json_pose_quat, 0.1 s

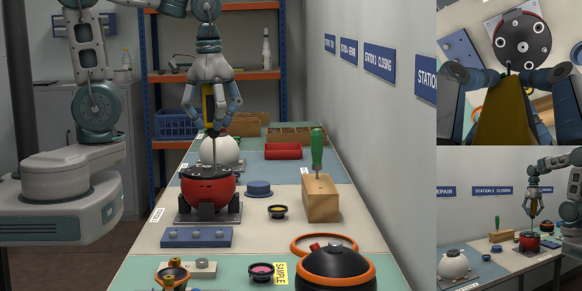R 382 183 238, 2 -1 -100, 92 39 1, 38, tips 0 -29 156, 28 0 156, 0 29 157, -30 0 157. Base. Camera 505 -1195 467, -8 98 -20, 100 7 -4
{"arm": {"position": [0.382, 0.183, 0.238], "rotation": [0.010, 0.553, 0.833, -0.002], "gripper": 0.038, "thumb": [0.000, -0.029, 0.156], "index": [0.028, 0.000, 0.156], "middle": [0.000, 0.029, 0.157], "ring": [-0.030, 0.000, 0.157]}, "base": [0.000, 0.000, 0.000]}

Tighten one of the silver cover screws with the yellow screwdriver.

{"arm": {"position": [0.380, 0.185, 0.237], "rotation": [-0.001, 0.553, 0.833, 0.003], "gripper": 0.024, "thumb": [0.000, 0.001, 0.140], "index": [-0.014, -0.001, 0.128], "middle": [0.000, -0.013, 0.129], "ring": [0.014, -0.001, 0.129]}, "base": [0.000, 0.000, 0.001]}
